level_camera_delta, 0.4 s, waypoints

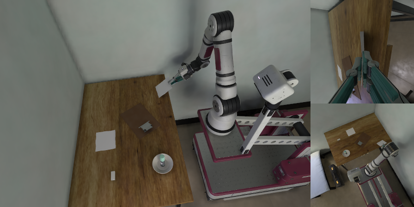R 48 951 965, -81 58 -13, 57 82 8, 1. Camera 1778, -5 77 64, 100 6 0

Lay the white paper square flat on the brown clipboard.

R453440454500484500499
